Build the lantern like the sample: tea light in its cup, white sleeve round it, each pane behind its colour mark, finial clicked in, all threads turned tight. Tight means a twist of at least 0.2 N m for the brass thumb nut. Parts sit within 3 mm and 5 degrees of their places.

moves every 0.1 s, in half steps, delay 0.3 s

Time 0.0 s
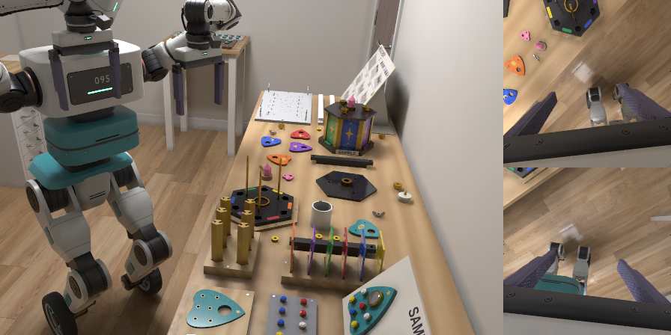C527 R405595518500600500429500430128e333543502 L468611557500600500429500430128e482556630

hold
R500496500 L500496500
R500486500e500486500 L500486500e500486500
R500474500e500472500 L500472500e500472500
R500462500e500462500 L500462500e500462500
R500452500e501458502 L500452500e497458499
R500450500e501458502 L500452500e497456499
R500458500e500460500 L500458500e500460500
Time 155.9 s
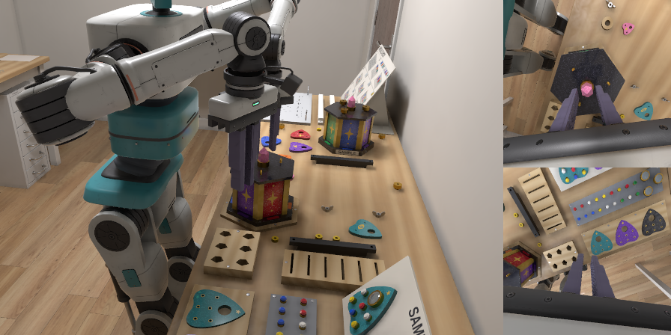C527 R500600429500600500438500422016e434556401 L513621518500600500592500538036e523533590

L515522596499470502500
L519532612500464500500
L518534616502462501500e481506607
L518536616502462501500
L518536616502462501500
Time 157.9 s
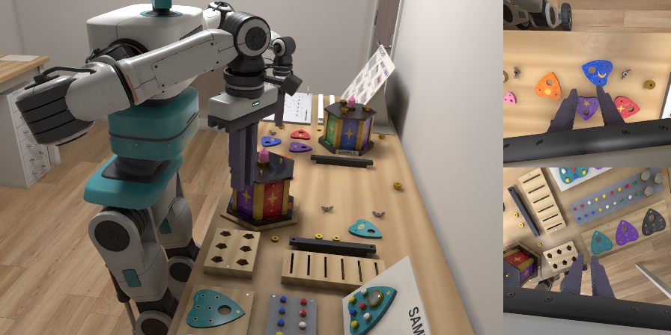C527 R500600429500600500438500422016e434556401 L531649630499600499490501600039e469566673

L520532608501466498500
L516526586502472499500
L509518559502480499500
L507510531502490499500
L503504511
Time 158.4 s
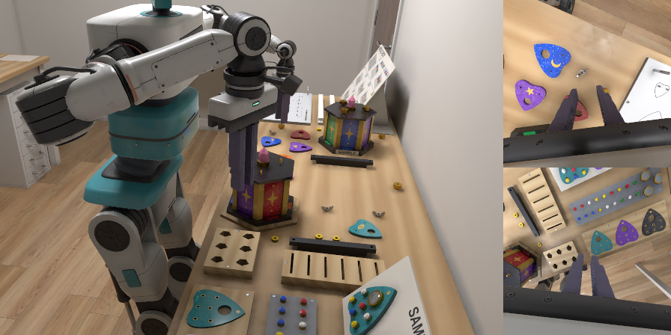C527 R500600429500600500438500422016e434556401 L536658661499600498457501590039e466568673

hold
L501500498500500500500
hold
hold
L500506500500508500500
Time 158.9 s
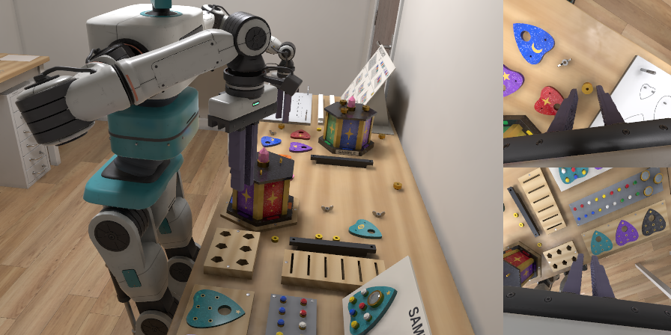C527 R500600429500600500438500422016e434556401 L537660667500600499451500587039e466568673

L500514500500516500500
L499522502500520500500
L499530502500518500496
L500530500500512500500
L501524498
L500512500
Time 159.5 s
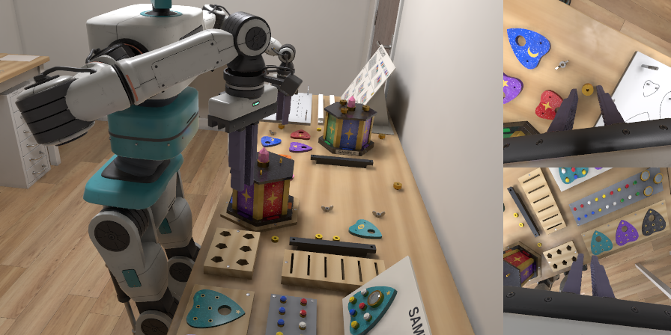C527 R500600429500600500438500422016e434556401 L537664667499600499462500592039e468567673

hold
hold
L500500500501500498479
hold
L500500500500500500500
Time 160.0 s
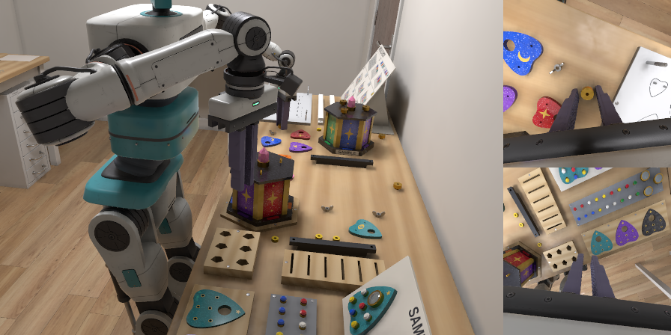C527 R500600429500600500438500422016e434556401 L537668667499600499465500594035e470567673

hold
hold
hold
L500476500
L500454500
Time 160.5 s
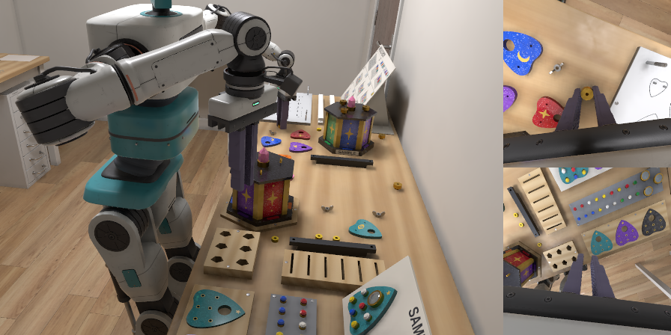C527 R500600429500600500438500422016e434556401 L537668667500600500465500594024e470567673

L501448498
L500456494
L495466474499498502500
L492474450500494500500
L488474421500492500500
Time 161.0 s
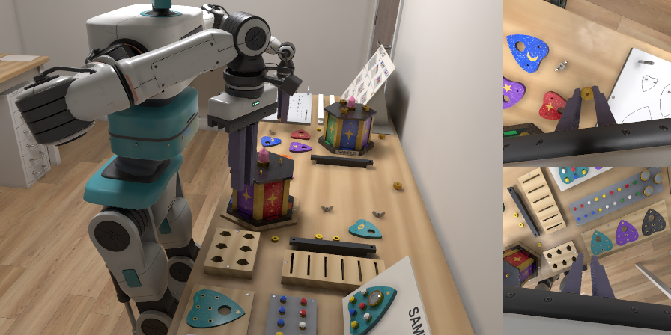C527 R500600429500600500438500422016e434556401 L537658666500600500465500594024e465567673

L484470399500492500500
L481468388499492502500
L482468386499490502500
L482468384498490501500
L480468384498490501500
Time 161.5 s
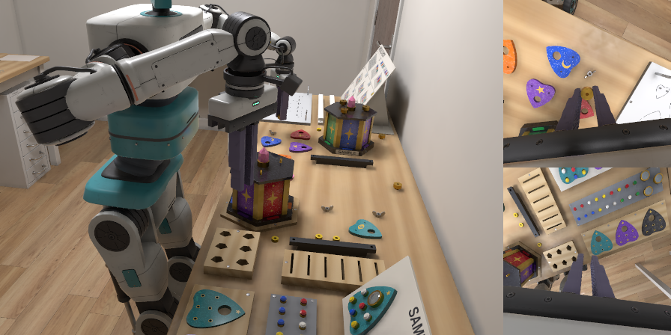C527 R500600429500600500438500422016e434556401 L533650644500600500459500591024e466567673

L480468384498490501500
L480470385499488502500e570478475
L482468386500488500500e581470466
L482468386498490499500e583466458
L482468384498490501500
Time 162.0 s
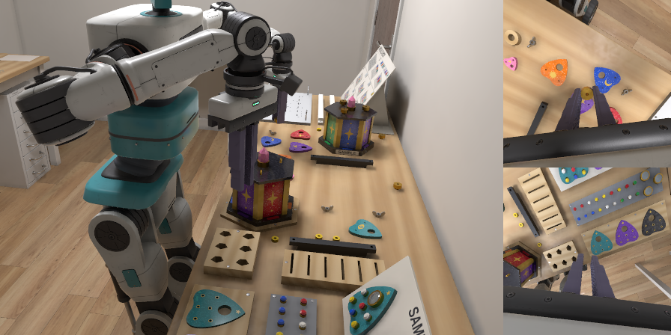C527 R500600429500600500438500422016e434556401 L528641613500600500450500587024e481563669

L482468384498490501500
L482468384499490502500
L482468384498488499500
L482468384498488499500e575460401
L482468386498490499500
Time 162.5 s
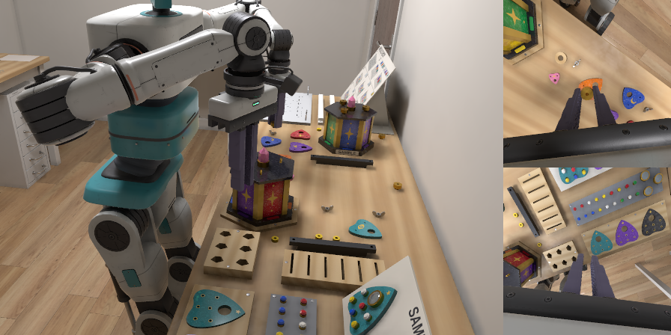C527 R500600429500600500438500422016e434556401 L523633581500600501442499582024e505554653

L482468386498490499500
L482468384498490501500
L482468384498490501500
L482468384498490499500
L482468386498490499500e512472384
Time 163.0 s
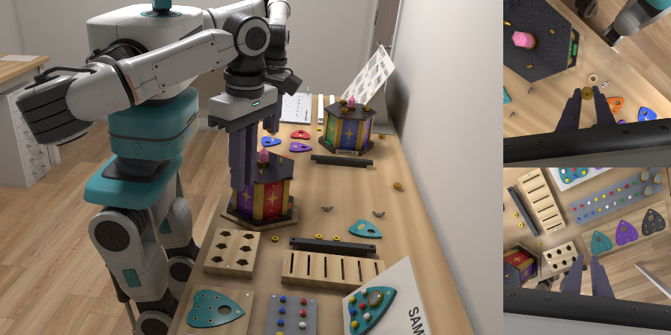C527 R500600429500600499438500422016e434556401 L518624550500600500434500575024e523545624

L480468385500490500500
L482472386498490499500
L482482392498490499500
L488508415498490499500
L491532439498492499500
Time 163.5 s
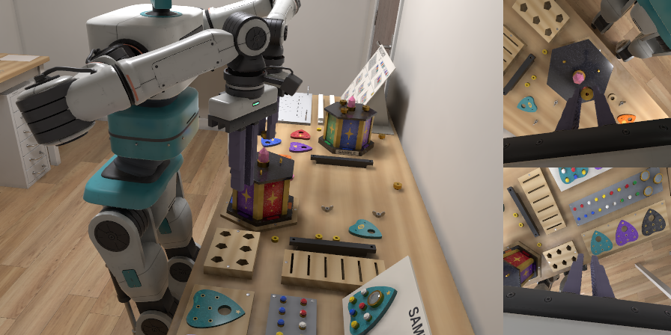C527 R500600429500600500438500422016e434556401 L513615519500600501427499569024e526538592

L497544468498494499500
L502540488498494499500
L501524498
hold
hold
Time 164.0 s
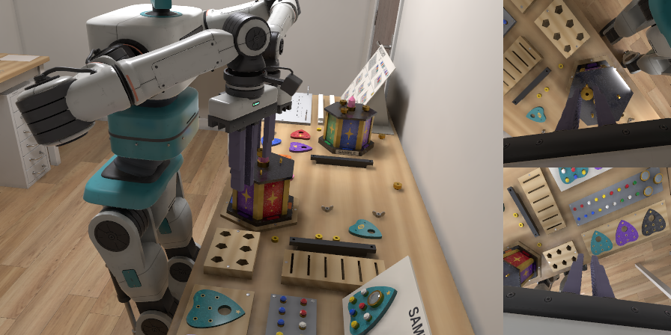C527 R500600429500600500438500422016e434556401 L511622504500600500422500563024e524542577

L500500500
L500502500
L501514502
L503524505
L503528503
L501526502
hold
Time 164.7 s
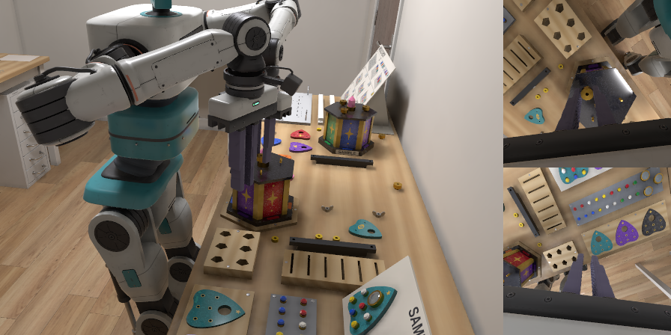C527 R500600429500600500438500422016e434556401 L511625504500600500422500563024e525544577

L500504500
hold
hold
hold
hold
L500502500
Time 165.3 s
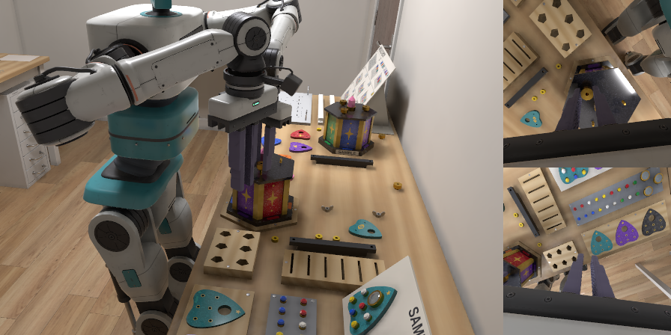C527 R500600429500600500438500422016e434556401 L512630505500600500422500563024e525546577

L500506500
L500510500
L500510500
L500510500
hold
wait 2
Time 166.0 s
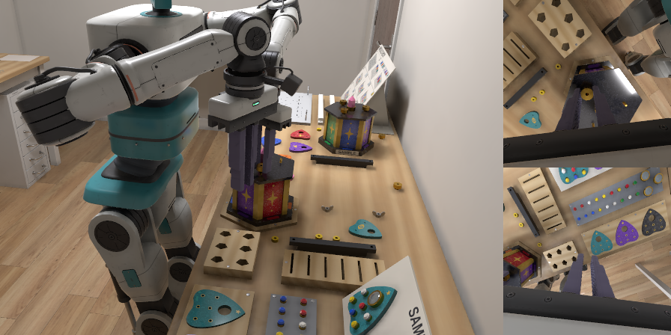C527 R500600429500600500438500422016e434556401 L512632505500600500422500563024e526547577

L500500500500546500500
L500500500500594500500
L500500500500610500500
L500500500500610500500
L500500500500612500500
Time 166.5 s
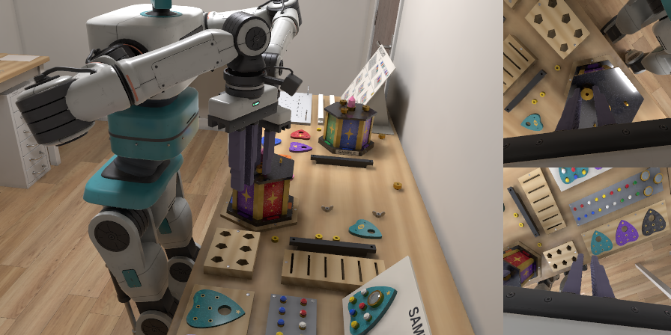C527 R500600429500600500438500422016e434556401 L512632505500600500439500579024e526548577

L500500500500612500500
L500500500500612500500
L500500500500612500500
L500500500500612500500
L499500502500610500500
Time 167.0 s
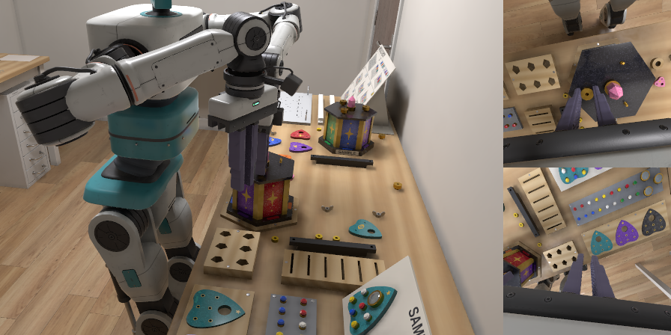C527 R500600429500600500438500422016e434556401 L512632505500600500538500593024e527553577

L501500502500610500500
L501500502500612500500
L502500501500612500500
L502500501500612500500
L502500501500612500500
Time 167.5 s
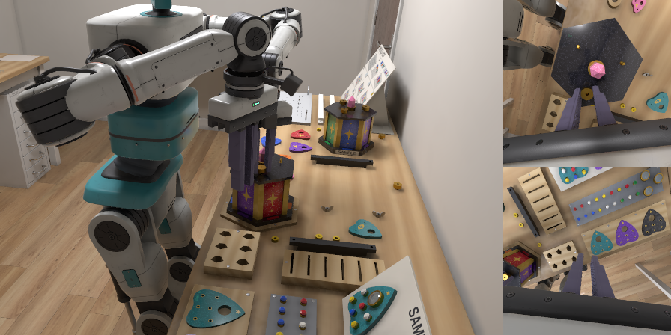C527 R500600429500600500438500422016e434556401 L512632505500600500599500514024e527556578

L502500501500612500500
L502500501500612500500e500500500
L502500501500612500500
L502500501500610500500
L502500501500610500500
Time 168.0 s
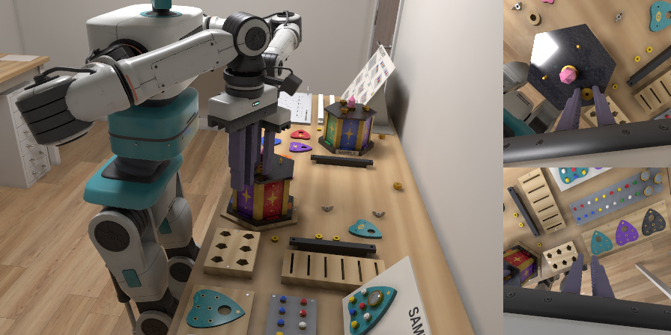C527 R500600429500600500438500422016e434556401 L512632505500600500561500421024e528558578

L502500501500612500500
L502500501500612500500
L502500501500612500500
L502500501500612500500
L502500501500612500500
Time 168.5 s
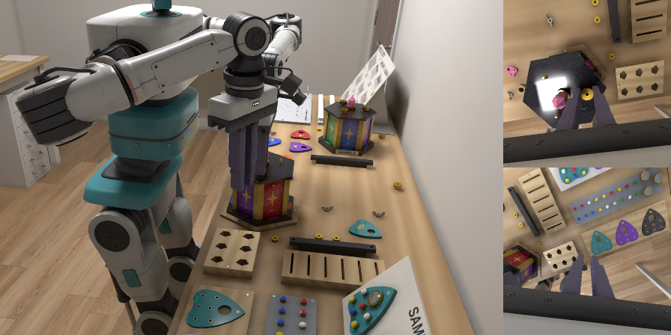C527 R500600429500600500438500422016e434556401 L512632505500600500463500407024e528559578

L502500501500604500510
L500500500500564500500
L500500500500512500500
L500500500500454500500
L500500500500410500500
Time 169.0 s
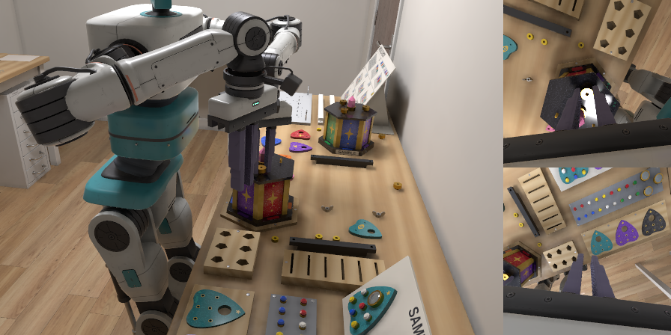C527 R500600429500600500438500422016e434556401 L512633505500600500402500479024e528561578

L500500500500392500500
L500500500500390500500
L500500500500388500500e499488498
L500500500500388500500
L498500499500388500500
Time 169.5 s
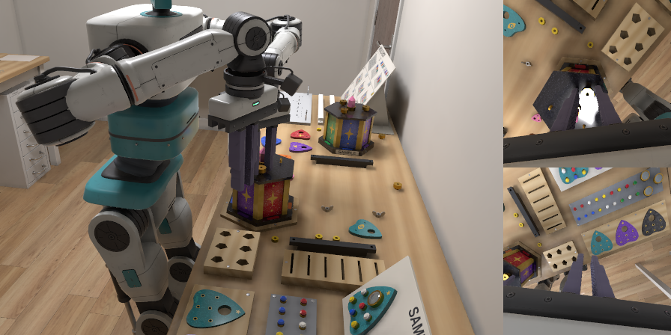C527 R500600429500600500438500422016e434556401 L512632505500600500433500426034e528560578

L498500499500388500500
L500500500498388499500
L500500500498390499500
L502500501500390500500
L500500500499388502500
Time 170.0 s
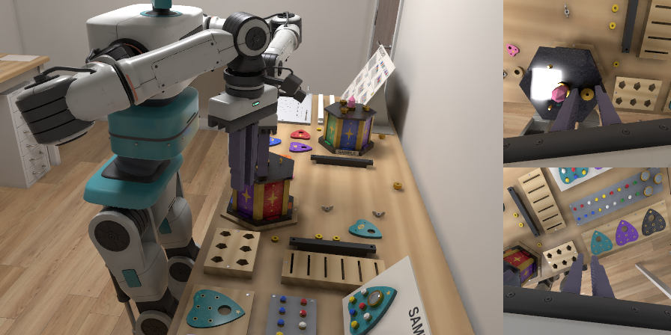C527 R500600429500600500438500422016e434556401 L512633505500600500531500405034e528558578

L500500500500388500500
L500500500500388500500
L500500500500388500500
L500500500500388500500e498486499
L500500500500388500500
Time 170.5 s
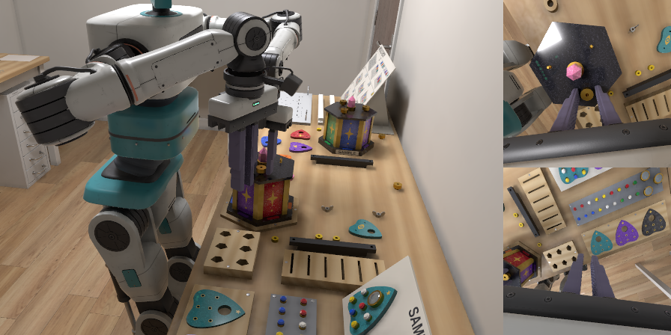C527 R500600429500600500438500422016e434556401 L512633505500600500598500478034e528556578

L498500499500390500500
L500500500500390500500
L500500500500388500500
L500500500500388500500
L500500500500388500500
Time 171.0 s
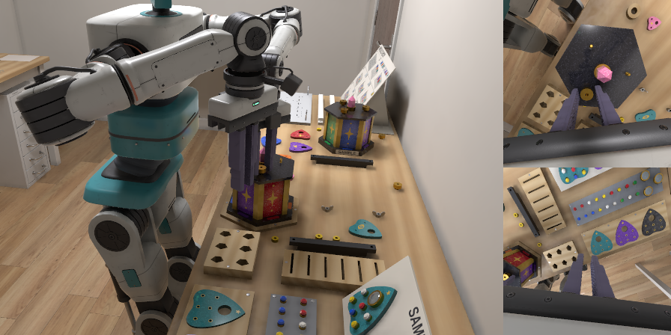C527 R500600429500600500438500422016e434556401 L512633505500600500568500574034e527553577

L500500500500388500500
L500500500500388500500
L500500500500390500500
L500500500502396501481e493478494
L500500500502432501500
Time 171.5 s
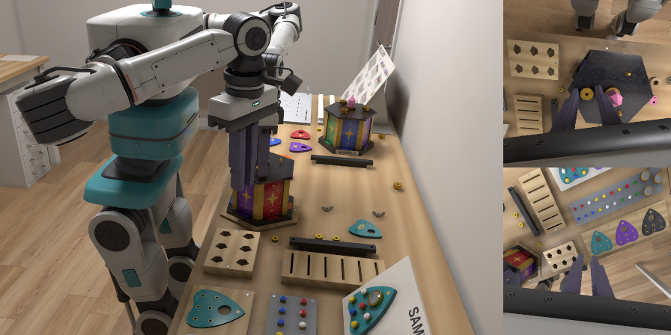C527 R500600429500600500438500422016e434556401 L512633505500600500470500595034e527550577

L500500500500472500500
hold
hold
hold
hold
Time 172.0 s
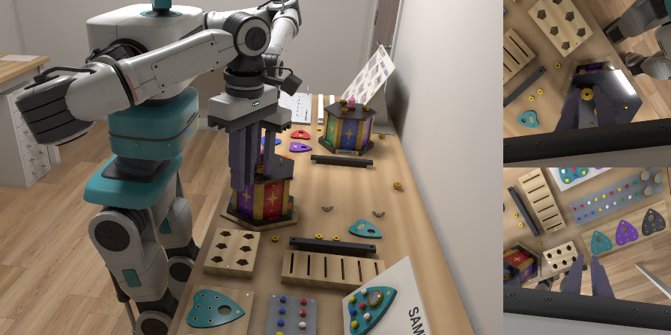C527 R500600429500600500438500422016e434556401 L512633505500600500420500560024e526547577

L500500500500548500500
L500500500500594500500
L500500500500610500500
L500500500500610500500
L500500500500612500500
L500500500500612500500
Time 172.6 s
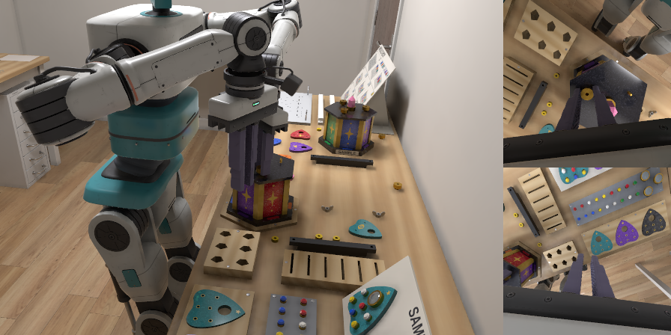C527 R500600429500600500438500422016e434556401 L512633505500600500463500593024e526549577

L499500502500612500500
L499500502500612500500
L499500502500612500500
L499500502500612500500
L499500502500612500500
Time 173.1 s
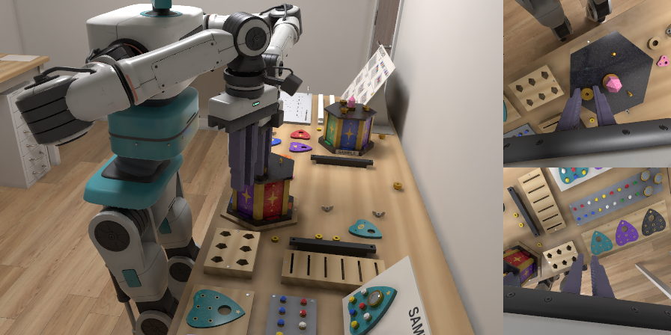C527 R500600429500600500438500422016e434556401 L512633505500600500562500579024e527553577

L499500502500610500500
L499500502500610500500
L501500502500612500500
L501500502500612500500
L501500502500612500500
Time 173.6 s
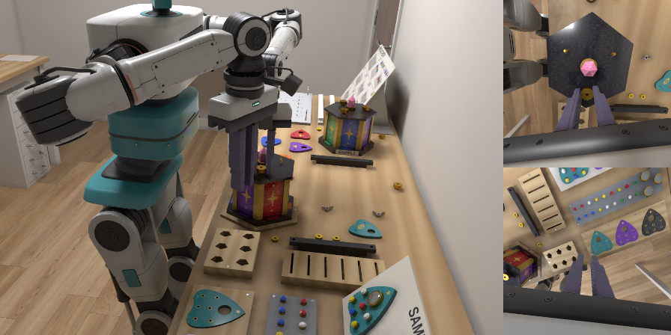C527 R500600429500600500438500422016e434556401 L512633505500600500599500487024e528556578

L501500502500612500500
L501500502500612500500
L502500501500612500500
L502500501500610500500
L502500501500610500500
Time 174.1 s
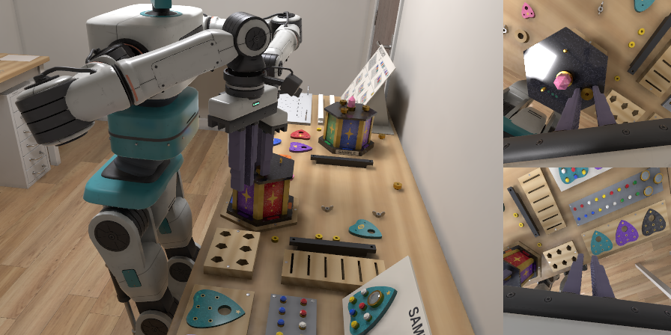C527 R500600429500600500438500422016e434556401 L511633505500600500537500407024e528559578

L502500501500612500500
L502500501500612500500
L502500501500612500500
L502500501500612500500
L502500501498604499510
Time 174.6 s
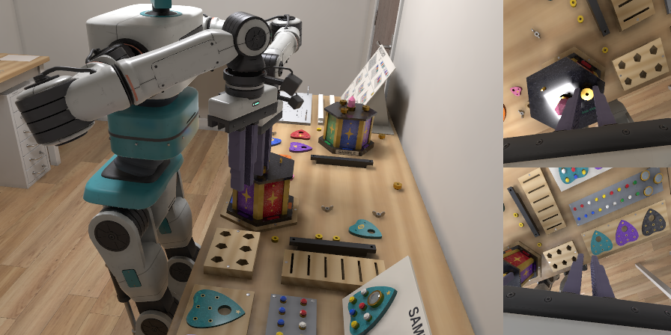C527 R500600429500600500438500422016e434556401 L512633505500600500439500421024e528560578

L502500501498562499500
L500500500500512500500
L500498500500454500500e499488498
L500500500500410500500
L500500500500392500500
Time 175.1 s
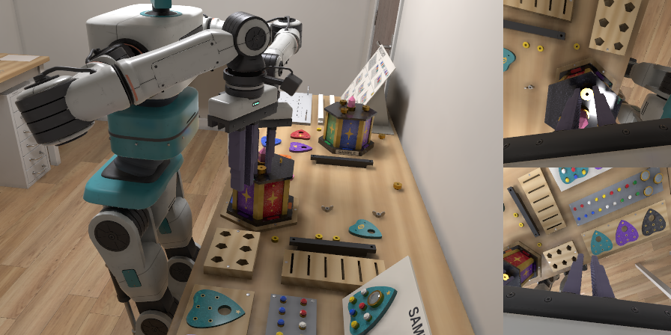C527 R500600429500600500438500422016e434556401 L512633505500600500403500477025e528561579

L498500499500388500500
L500500500500388500500
L500500500500388500500
L500500500499388502500
L500500500499390502500
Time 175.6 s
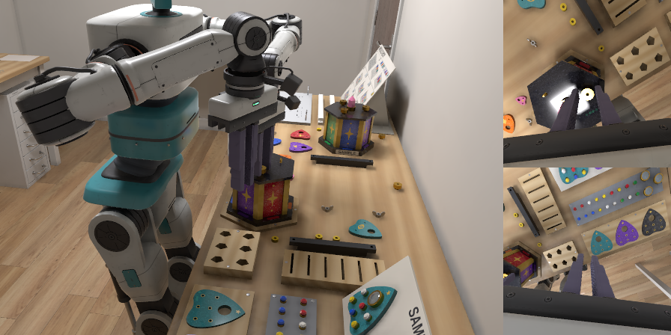C527 R500600429500600500438500422016e434556401 L512633505501600500462500407034e528559578

L500500500500390500500
L500500500500388500500
L500500500500388500500
L500500500500388500500
L500500500500388500500
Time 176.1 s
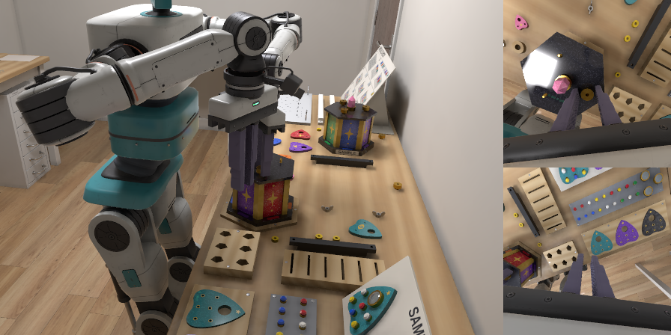C527 R500600429500600500438500422016e434556401 L512633505500600500561500421034e528558578

L500500500500388500500
L500500500500388500500
L500500500500390500500e498486499
L500500500500390500500
L500500500500388500500
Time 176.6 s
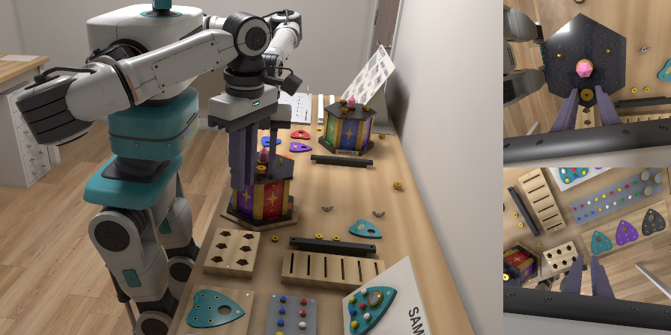C527 R500600429500600500438500422016e434556401 L512633505500600500599500514034e528556578

L500500500500388500500
L500500500500388500500
L498500499500388500500
L498500499500388500500
L500500500500390500500
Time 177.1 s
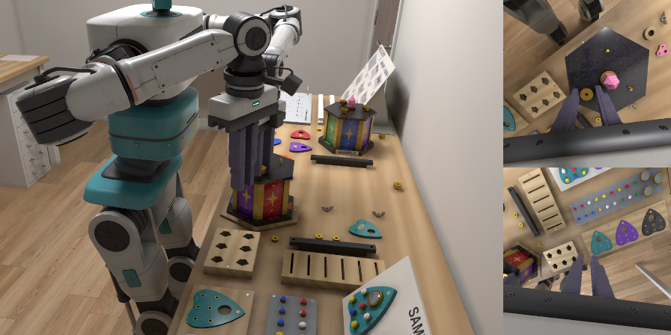C527 R500600429500600500438500422016e434556401 L512633505500600500538500593034e527553577

L500500500500390500500
L500500500500388500500
L500500500500396500480
L500498500500432500500
L500500500500472500500
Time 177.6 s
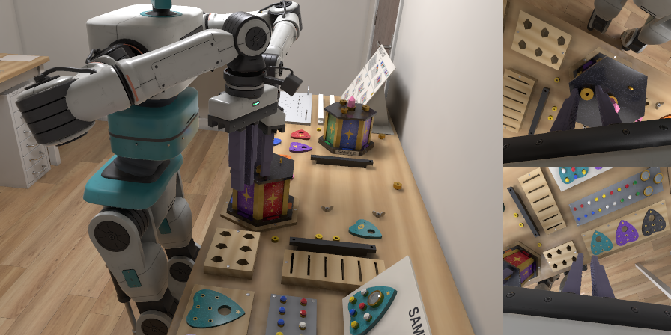C527 R500600429500600500438500422016e434556401 L512633505500600500439500579034e526550577

hold
L500500500
hold
hold
hold
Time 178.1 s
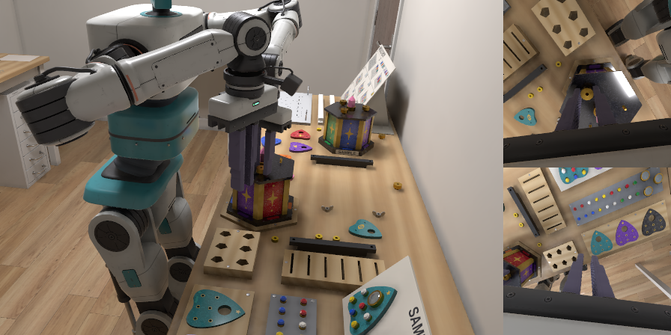C527 R500600429500600500438500422016e434556401 L512633505500600500418500557024e526548577

hold
L500500500500546500500
L500500500500592500500
L500500500500610500500
L500500500500612500500
L500500500500612500500
L500500500500612500500
L499500502500612500500
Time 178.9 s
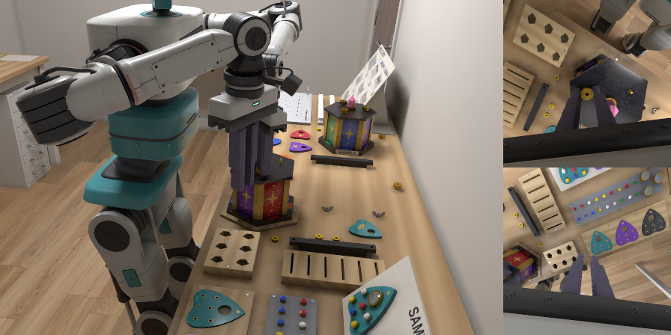C527 R500600429500600500438500422016e434556401 L512633505500600500469500595024e527552577

L499500502500612500500
L499500502500612500500
L499500502500612500500
L499500502500612500500e500500500
L499500502500610500500
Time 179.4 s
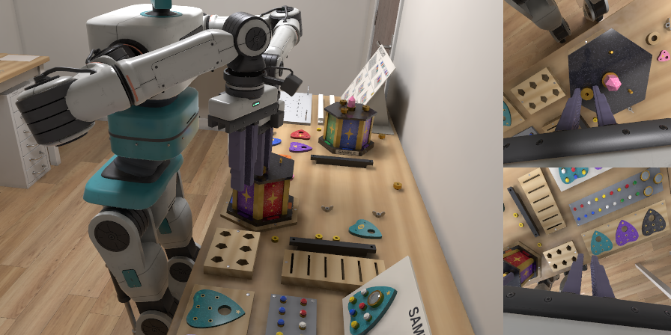C527 R500600429500600500438500422016e434556401 L512633505500600500567500574024e527555578

L501500502500610500500
L501500502500612500500
L501500502500612500500
L501500502500612500500
L501500502500612500500
